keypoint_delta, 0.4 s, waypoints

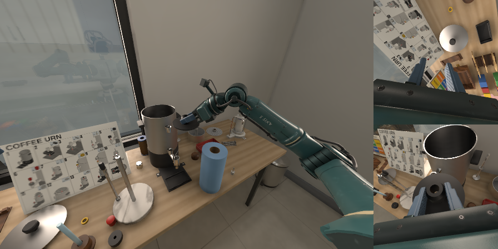R -2 234 448, -73 58 36, 44 0 90, 37. L -473 211 207, -20 94 28, -25 23 -94, 40. Base. Camera 591, 0 50 86, 100 0 0

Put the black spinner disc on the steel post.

R364509464506499491465500427 L500500500 B500500500
